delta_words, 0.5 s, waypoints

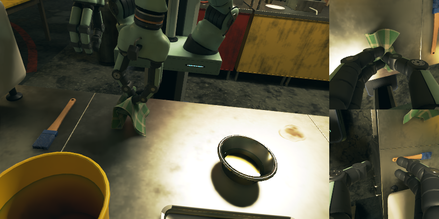R -202 257 634, -4 97 -24, -15 -25 -96, 51, tips 0 -38 177, 15 36 178, -15 36 178. L -49 306 469, -15 99 2, -97 -15 17, 0, tips 0 9 177, 15 -8 178, -15 -8 178. Camera 1210, 5 60 80, 100 -9 0

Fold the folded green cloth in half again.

R right 0 open 1t500499500i500500500m500500500 L left 3 up 20 near 2 tipleft 3t500487494i500511495m500510495
